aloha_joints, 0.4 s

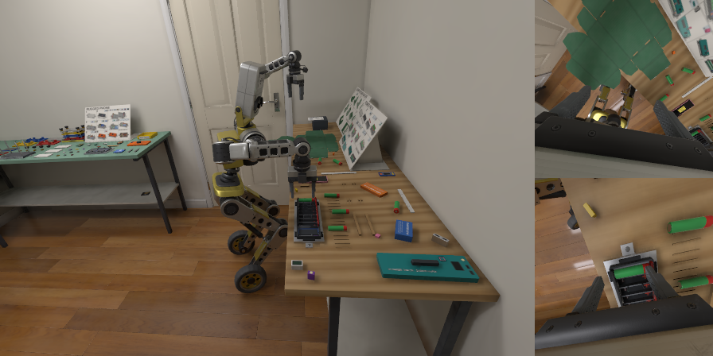R joints 62 135 -61 121 -69 87 -80, 159 -514 51, 0 0 -100, 94 -35 0, 73. L joints 157 13 -119 69 -28 108 -119, 358 80 328, 0 0 -100, 21 -98 0, 110. Torso joints 230. Base. Camera -164 -1367 612, 18 87 -46, 96 -25 -9
[2.741, 0.234, -2.080, 1.210, -0.489, 1.892, -2.084, 1.00, 1.085, 2.363, -1.059, 2.106, -1.206, 1.525, -1.390, 0.66, 0.230, 0.000, 0.000, 0.000]

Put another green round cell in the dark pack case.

[2.741, 0.234, -2.081, 1.210, -0.489, 1.891, -2.084, 1.00, 0.913, 2.270, -0.732, 2.186, -1.071, 1.577, -0.887, 0.73, 0.230, 0.000, 0.000, 0.000]
